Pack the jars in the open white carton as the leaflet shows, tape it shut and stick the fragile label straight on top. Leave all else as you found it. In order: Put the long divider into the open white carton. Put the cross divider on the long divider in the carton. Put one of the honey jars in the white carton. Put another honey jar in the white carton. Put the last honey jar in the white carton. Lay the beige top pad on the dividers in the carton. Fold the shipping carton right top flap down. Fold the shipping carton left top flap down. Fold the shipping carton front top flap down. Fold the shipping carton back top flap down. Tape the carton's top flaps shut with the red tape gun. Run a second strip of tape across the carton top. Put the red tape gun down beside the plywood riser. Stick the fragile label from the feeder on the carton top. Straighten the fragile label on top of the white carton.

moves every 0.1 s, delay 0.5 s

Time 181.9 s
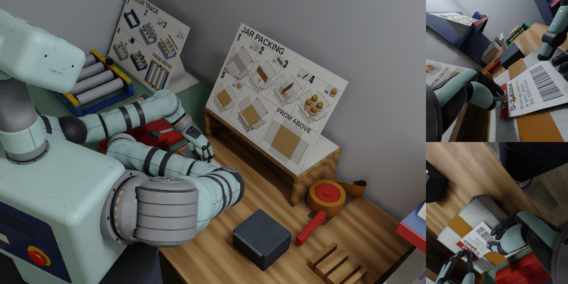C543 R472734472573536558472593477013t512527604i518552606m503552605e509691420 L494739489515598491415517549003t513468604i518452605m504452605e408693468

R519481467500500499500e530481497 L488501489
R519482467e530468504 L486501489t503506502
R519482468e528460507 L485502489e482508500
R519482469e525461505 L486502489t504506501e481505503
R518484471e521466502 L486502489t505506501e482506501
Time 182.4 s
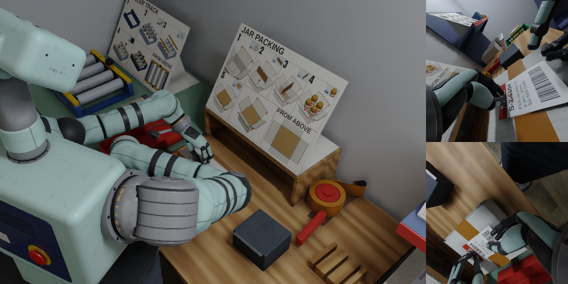C543 R477730464572536559472593477013t512527604i518552606m503552605e517691416 L492739488515598491415518549004t510468604i518452605m504452605e404696467

R511490481e512478501 L486502488t506506501
R504495493 L486502488t505506501
L486502489t505505501
L486502489
L486502489
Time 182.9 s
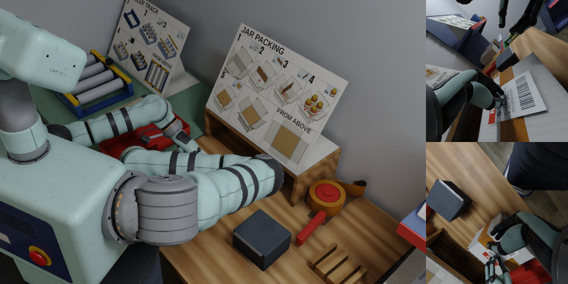C543 R488721447572535560472593478013t512527604i518552606m503552605e532673417 L485739482515598492415517549004t509468604i518452605m504452605e394700467

L487501489t503504502
R499499499 L492501493
Lt502504502
L498502498
Lt501504501
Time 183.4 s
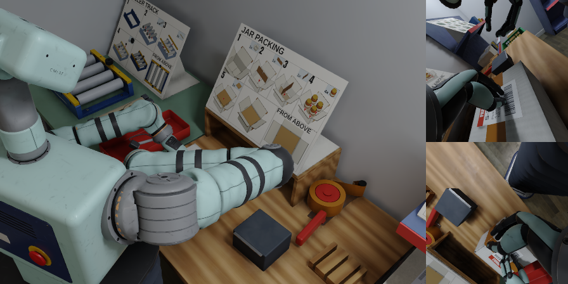C543 R490719444573536559472593477013t512527604i518552606m503552605e533670417 L479739476515598492415517549005t513470604i518452605m504452605e386704465

Rt500497500i500503499m500503500 L498500499t501507501i500498500m500498500
Rt500491500i500509499m500509500 L495489501t501514500i500492500m500492500
Rt500489501i500511500m500511501 L491476504t501521499i500487500m500487500
Rt500491500 L482472514t499514499i500486500m500487500
L473474524t498506499i500491500m500491500
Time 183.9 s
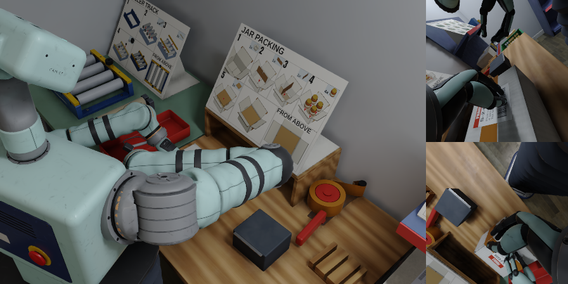C543 R490719444573536559472593477013t512527604i518552606m503552605e533670417 L476739474515598491415517549004t513469605i518452605m504452605e384705465

Rm500502500 L469476528t498500500
L469476529t499498500
L470476529
L472478526e484486511
L483486515
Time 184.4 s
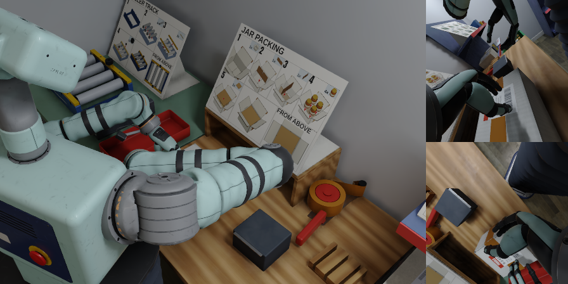C543 R490719444573536559472593477034t512516604i518563606m503563606e533670417 L469729481515598491415517549037t514487605i518438605m504438605e377700470

L495495504
hold
hold
hold
hold
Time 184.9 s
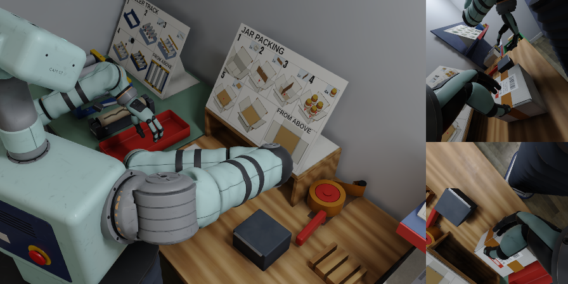C543 R489719444573536559472593477036t512515604i518563606m503564605e533670417 L454718495515598491415518549036t513485605i518437605m504436605e368693477

hold
hold
hold
hold
hold
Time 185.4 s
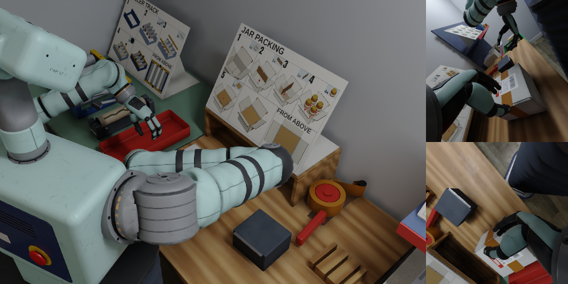C543 R490719444573536559472593477036t512515604i518563606m503564605e533670417 L454718495515598491415517549036t513485605i518437605m504436605e368693477

hold
hold
hold
hold
hold
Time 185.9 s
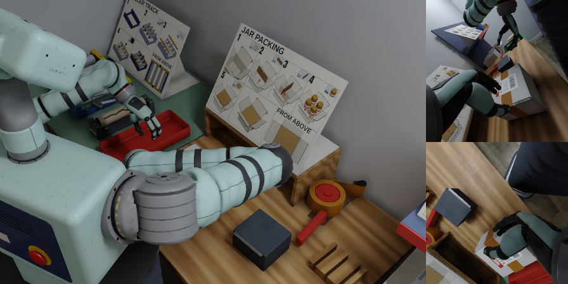C543 R490719444573536559472593477036t512515604i518563606m503564605e533670417 L454718495515598491415517549036t513485605i518437605m504436605e368693477

done
